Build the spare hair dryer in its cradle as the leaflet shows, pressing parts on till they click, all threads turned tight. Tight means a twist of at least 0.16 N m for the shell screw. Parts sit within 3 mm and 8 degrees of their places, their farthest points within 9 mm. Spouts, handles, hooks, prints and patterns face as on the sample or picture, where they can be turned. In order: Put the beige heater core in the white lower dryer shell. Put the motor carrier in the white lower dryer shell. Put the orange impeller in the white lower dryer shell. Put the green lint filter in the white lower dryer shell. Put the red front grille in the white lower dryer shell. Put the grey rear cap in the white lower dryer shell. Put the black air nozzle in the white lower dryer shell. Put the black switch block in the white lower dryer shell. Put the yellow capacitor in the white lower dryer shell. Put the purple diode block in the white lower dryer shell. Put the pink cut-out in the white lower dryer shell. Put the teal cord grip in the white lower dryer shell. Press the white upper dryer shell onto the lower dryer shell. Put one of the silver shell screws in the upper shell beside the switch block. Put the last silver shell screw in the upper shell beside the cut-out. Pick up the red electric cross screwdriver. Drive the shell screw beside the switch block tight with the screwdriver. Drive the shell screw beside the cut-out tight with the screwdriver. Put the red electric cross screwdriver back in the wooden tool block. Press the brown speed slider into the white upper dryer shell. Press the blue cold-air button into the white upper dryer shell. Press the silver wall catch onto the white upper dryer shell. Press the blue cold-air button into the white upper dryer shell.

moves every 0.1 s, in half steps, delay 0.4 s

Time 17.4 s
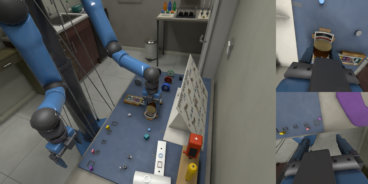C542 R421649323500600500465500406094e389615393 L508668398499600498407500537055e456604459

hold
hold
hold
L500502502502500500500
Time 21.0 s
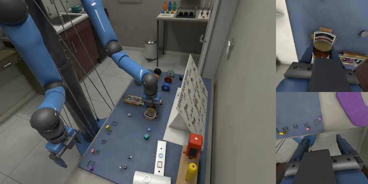C542 R421649324500600500465500406094e389615393 L508672399504599511407500536055e457602454

hold
hold
hold
hold
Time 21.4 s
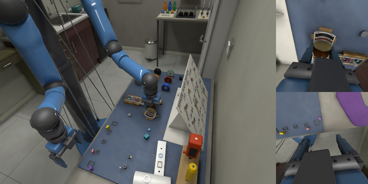C542 R421649324500600500465500406094e389615393 L508672399504599511407500536055e457602454

L500498500
L500482500
L501464506
L516456531498500500500
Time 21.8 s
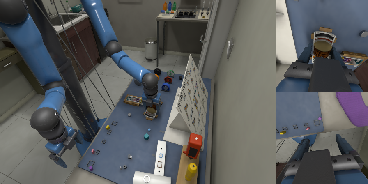C542 R421649324500600500465500406094e389615393 L508672399504599511407500536064e457602454

L533458558496500501500
L543468576494500501500
L548480589495500503512
L551484592495500503500
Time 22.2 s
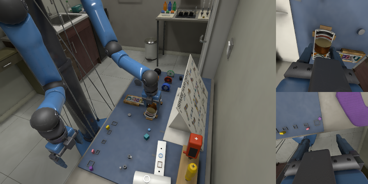C542 R421649323500600500465500406094e389615393 L509667400504599510407500536062e456602455

L553484592494500501500
L551486591496500501500
L548488587496500501500
L544496578496500501500
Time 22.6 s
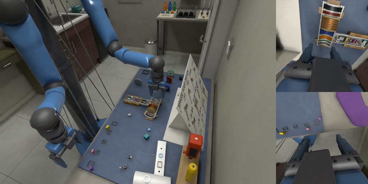C542 R421649324500600500465500406094e389615393 L519660418502600506407500536062e457606465

L536506563497500503500
L524516541
L511520520
L501512506
